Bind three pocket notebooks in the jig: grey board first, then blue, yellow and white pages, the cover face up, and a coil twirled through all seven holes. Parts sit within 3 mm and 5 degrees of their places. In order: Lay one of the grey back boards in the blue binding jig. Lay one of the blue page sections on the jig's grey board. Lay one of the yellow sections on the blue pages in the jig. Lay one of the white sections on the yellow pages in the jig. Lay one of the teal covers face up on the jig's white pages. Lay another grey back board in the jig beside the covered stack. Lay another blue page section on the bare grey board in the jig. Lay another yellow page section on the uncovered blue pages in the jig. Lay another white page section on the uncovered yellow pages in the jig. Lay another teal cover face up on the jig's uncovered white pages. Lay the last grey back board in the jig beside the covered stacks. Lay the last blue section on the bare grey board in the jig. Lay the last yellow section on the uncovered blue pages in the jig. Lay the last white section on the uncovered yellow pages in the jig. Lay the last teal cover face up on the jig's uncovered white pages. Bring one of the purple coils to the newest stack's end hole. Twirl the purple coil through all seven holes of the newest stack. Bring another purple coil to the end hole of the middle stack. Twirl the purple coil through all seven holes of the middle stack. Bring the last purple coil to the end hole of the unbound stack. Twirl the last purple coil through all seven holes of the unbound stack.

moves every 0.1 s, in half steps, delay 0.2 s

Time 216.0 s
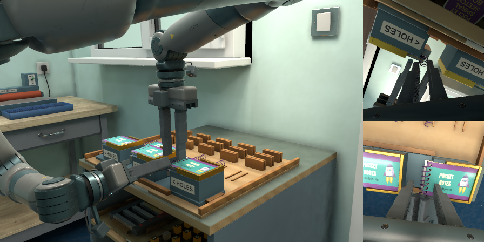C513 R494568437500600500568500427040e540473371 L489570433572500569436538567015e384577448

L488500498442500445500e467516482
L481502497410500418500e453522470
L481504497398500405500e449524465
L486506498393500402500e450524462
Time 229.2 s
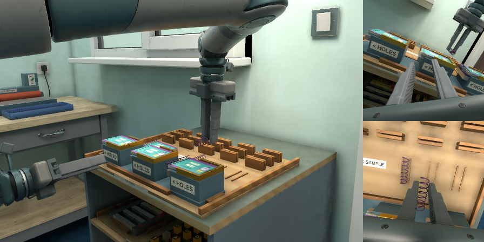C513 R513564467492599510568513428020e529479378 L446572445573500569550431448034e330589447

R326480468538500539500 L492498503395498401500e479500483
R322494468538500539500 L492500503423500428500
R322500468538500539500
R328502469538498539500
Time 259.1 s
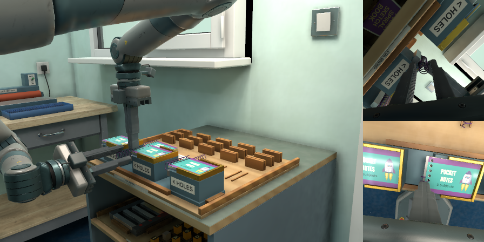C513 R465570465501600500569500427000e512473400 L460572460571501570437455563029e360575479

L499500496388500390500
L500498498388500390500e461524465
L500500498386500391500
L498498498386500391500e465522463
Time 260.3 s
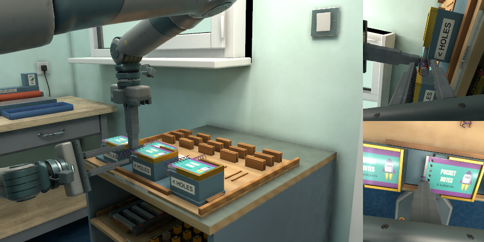C513 R465570465501600500569500427000e512473400 L460572459572501569537584461029e341587459

L499498496386500393500
L499498496386500393500e477516451
L500498498386500393500e477514451
L498498498386500393500e479512450
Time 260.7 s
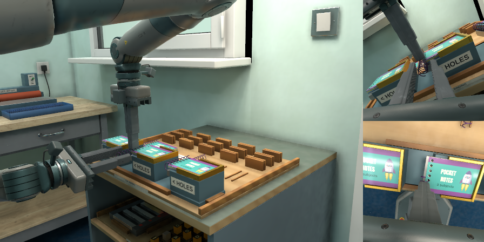C513 R465570465501600500569500427000e512473400 L460572459573500569568514428029e337590450

L500498498386500393500
L499498496386500393500e480512444
L497500496386500393500e482510444
L497498496384500393500
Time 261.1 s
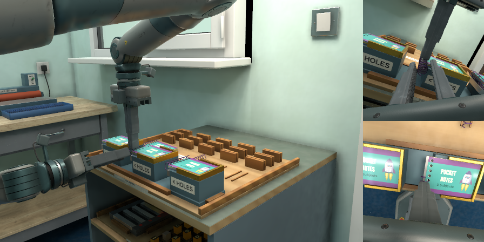C513 R465570465501600500569500427000e512473400 L459572459573500569551434446029e333592442

L498498498405500410500e487508451
L500498498437500442500
hold
hold
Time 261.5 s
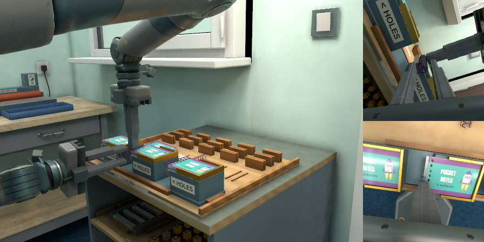C513 R465570465501600500569500427000e512473400 L459572459573500569503400497029e331593433

L500498498497500496500
hold
hold
hold
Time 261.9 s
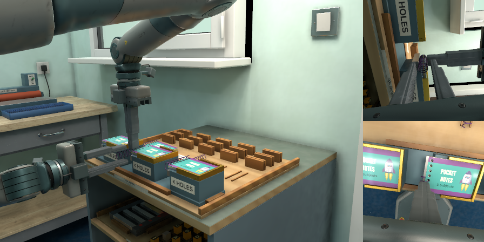C513 R465570465501600500569500427000e512473400 L459572459573500569495400505029e331593433

L498498498500500500489
hold
hold
L500498498
L500498498505500503500
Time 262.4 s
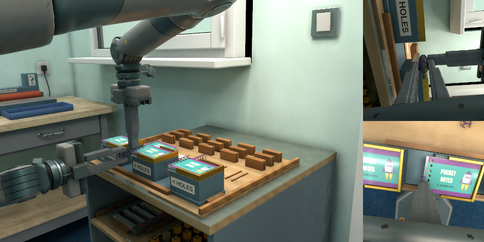C513 R465570465500600500569500427000e512473400 L459572459573500569495400505020e331593433

R499494496 L500498498518500516500
R499490496 L500498498537500533500e509496521
R500488498 L500500498563500558500
L500500498585500577500e517492548
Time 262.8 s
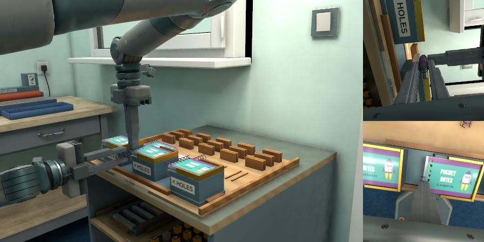C513 R465569465501600500569500427000e512473400 L459572459573500569502400498020e331593434

L500502498599498591500
L500500500607498598500e522490558
L500500500607500600500
L500500500607500600500e521484562
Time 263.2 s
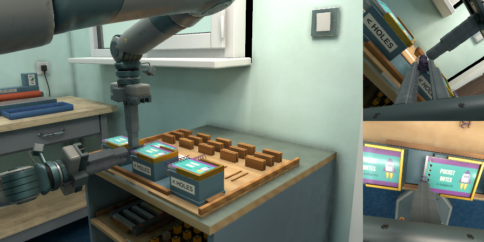C513 R465568465501600500569500427000e512473400 L459572459572499569544424453020e333592441

L500500500607500600500
L498500502609500600500e522484559
L500498502609500602500
L500498502609500602500e524482557
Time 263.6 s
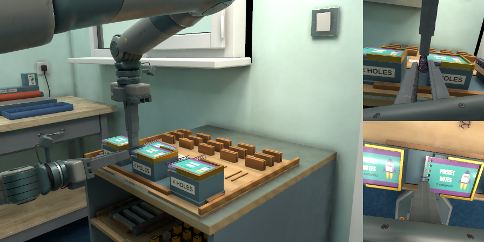C513 R465568465501600500569500427000e512473400 L459572460573499569569495427020e336589450

L500496500609500602500
L500496500609500600500e528480555
L500496500609500600500
L500496502609500600500e531478552
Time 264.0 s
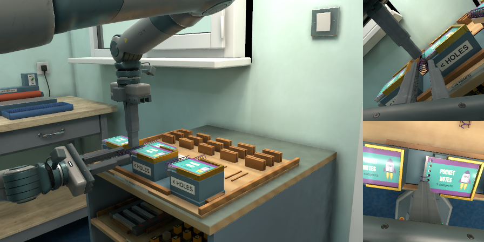C513 R465568465501600500569500427000e512473400 L459572460573500568549570448020e340587458

L500496500609500600500
L500496500609500602500e535478548
L500496500609500602500
L502496500609500602500e539476545
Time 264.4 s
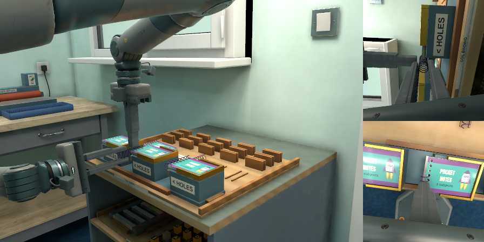C513 R465568465501600500569500427000e512473400 L459572460573500568499600501020e344583466

L502496498609500600500
L504496497609500600500e544474542
L504496497609500600500
L504496497607500600500e548472540
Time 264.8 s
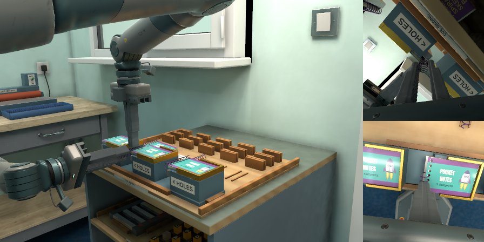C513 R465568465501600500569500427000e512472400 L460572461573500568449567554020e350580472

L504498497607500602500
L504498497609500602500e550470538
L502498498609500602500
L502500498609500600500e552468537
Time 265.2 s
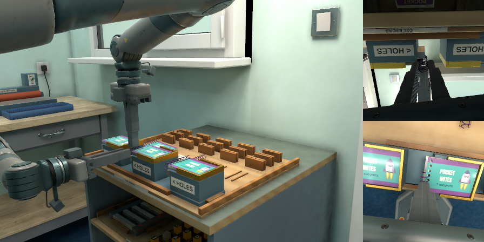C513 R465568465501600500569500427000e512472400 L460571460572501569431492572020e357576478

R500500498 L502500498607500600500
R500502498 L502500498604500597500
R500506498 L502500498586500581500e544470526
R497508496 L502500498563500560500
